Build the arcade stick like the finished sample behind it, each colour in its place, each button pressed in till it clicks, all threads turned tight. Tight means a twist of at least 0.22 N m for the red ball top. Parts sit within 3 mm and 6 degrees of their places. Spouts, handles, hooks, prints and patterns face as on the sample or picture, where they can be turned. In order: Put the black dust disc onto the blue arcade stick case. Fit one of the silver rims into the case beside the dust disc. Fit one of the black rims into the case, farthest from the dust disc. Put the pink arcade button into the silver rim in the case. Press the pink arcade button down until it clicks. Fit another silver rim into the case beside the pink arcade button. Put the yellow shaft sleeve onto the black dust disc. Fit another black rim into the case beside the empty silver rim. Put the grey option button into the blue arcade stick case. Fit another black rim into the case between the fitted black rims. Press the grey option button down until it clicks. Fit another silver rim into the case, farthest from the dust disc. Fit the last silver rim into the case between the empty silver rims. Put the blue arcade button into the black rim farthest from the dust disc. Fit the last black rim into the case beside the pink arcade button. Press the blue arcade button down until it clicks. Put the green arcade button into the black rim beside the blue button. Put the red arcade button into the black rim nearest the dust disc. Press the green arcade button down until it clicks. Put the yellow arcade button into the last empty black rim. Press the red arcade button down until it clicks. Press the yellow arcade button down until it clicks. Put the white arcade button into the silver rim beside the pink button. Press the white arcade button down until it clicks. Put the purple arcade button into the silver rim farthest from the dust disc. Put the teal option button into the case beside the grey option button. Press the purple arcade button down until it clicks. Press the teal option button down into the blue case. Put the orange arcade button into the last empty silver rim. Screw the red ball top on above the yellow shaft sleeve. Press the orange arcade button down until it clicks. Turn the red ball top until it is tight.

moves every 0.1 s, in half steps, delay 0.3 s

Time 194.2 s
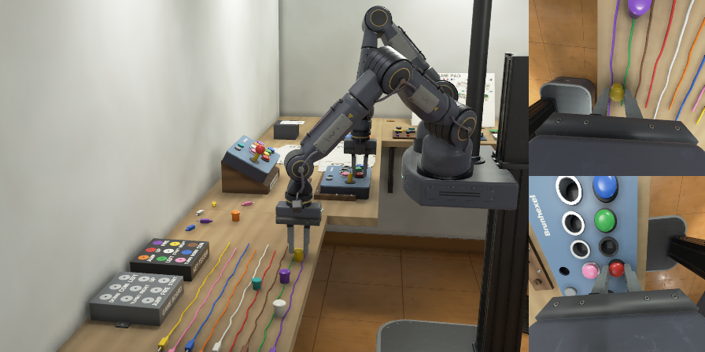C517 R580655754500600500598500480026e597524780 L518662604500600500402500520027e572546608

R503486501
R503480501
R501480504
R501484504
hold
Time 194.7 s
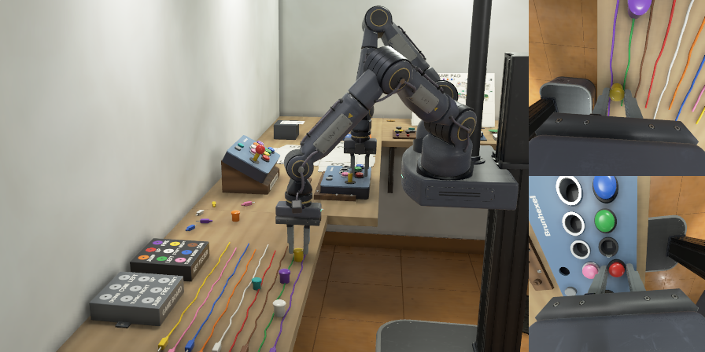C517 R580654754500600500598500480034e597524781 L518662604500600500402500520027e572546608

hold
R502500499
R502500499500500500466
hold
hold
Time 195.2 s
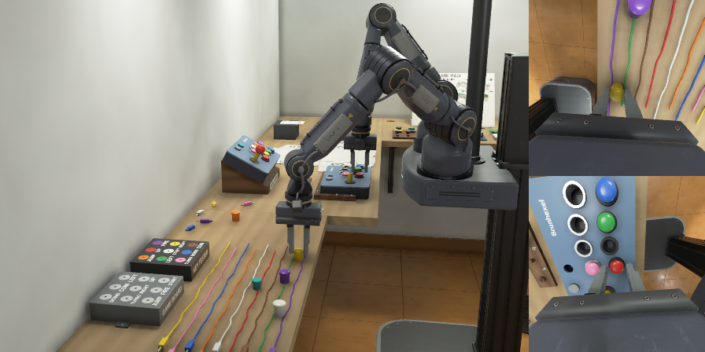C517 R580651754500600500598500480034e601522783 L518662604500600500402500520027e572546608

hold
hold
hold
R503504501
R503512501
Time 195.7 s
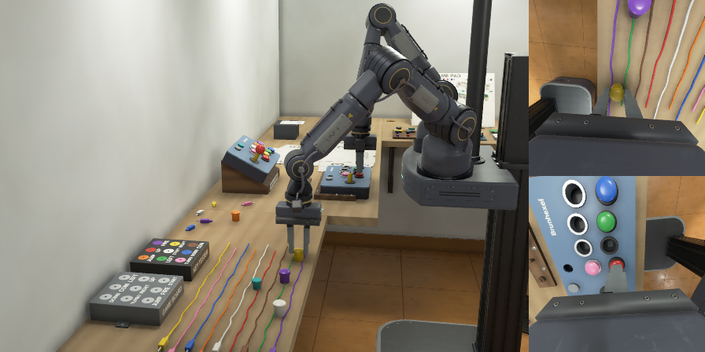C517 R580651754500600500598500480000e600522783 L518662604500600500402500520027e572546608

R503518501
R503522501
R503524501
hold
hold
